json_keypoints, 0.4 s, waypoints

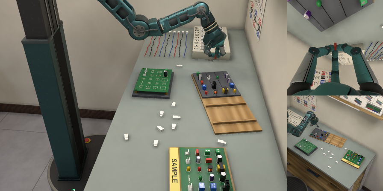R 640 50 96, 22 39 -89, -57 79 21, 2, tips 0 -10 152, 10 6 151, -5 3 151. Base. Camera 357 -1232 715, -4 84 -55, 100 2 -4
{"arm": {"points": [613.0, 3.1, 203.3, 646.3, 41.6, 94.0, 633.5, 59.3, 98.6], "thumb": [0.0, -10.5, 151.6], "index": [10.1, 5.8, 151.4], "middle": [-5.4, 3.1, 150.8]}, "base": [0.0, 0.0, 0.000]}

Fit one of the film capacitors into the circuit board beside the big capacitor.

{"arm": {"points": [599.0, -2.5, 204.6, 653.7, 52.1, 112.3, 647.6, 69.1, 120.9], "thumb": [0.0, 1.2, 145.0], "index": [-4.0, -2.5, 142.4], "middle": [5.7, -2.9, 143.8]}}
